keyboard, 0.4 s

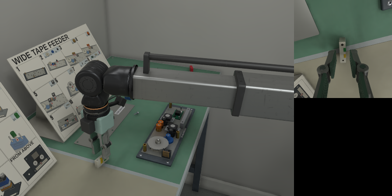R -130 515 596, 0 100 0, 82 0 -57, 25. Base. Camera 561, 0 50 87, 100 0 0

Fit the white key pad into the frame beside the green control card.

> f16
